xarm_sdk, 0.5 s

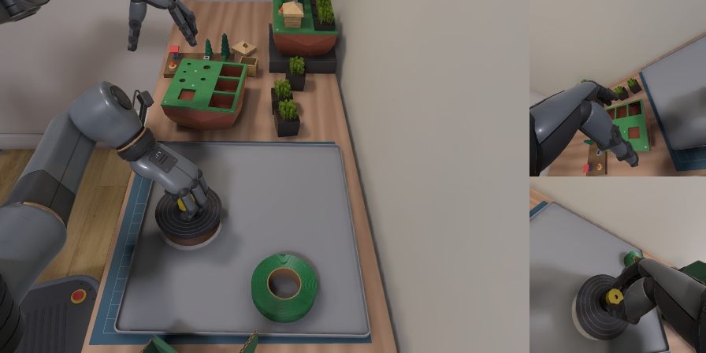R 552 -79 83, 0 1 -100, 77 -64 -1, 26, tips 17 26 123, 26 69 124, 6 68 124, -14 64 121. L 570 198 251, 0 0 -100, -100 0 0, 96, tips 17 13 122, 29 -106 123, 6 -107 125, -18 -107 121. Camera 565 -545 670, 19 62 -76, 96 -28 2
right.set_servo_cartesian([551.7, -79.3, 83.1, -179.3, -0.4, 50.3])
right.set_gripper_position(227)
right.move_thumb(16.8, 26.4, 122.9)
right.move_index(25.5, 68.9, 124.1)
right.move_middle(5.6, 68.2, 124.0)
right.move_ring(-14.1, 63.7, 121.1)
left.set_servo_cartesian([570.2, 197.6, 251.1, 180.0, 0.0, -90.0])
left.set_gripper_position(850)
left.move_thumb(17.0, 12.7, 122.0)
left.move_index(29.1, -106.0, 123.5)
left.move_middle(5.6, -106.9, 124.6)
left.move_ring(-18.0, -107.0, 121.0)

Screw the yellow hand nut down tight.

right.set_servo_cartesian([552.0, -78.9, 80.7, -179.8, 0.5, 14.9])
right.set_gripper_position(94)
right.move_thumb(20.3, 49.4, 115.7)
right.move_index(24.6, 54.2, 120.1)
right.move_middle(5.6, 62.6, 122.6)
right.move_ring(-14.2, 64.0, 121.2)
left.set_servo_cartesian([571.2, 197.4, 250.6, 179.9, 0.0, -90.0])
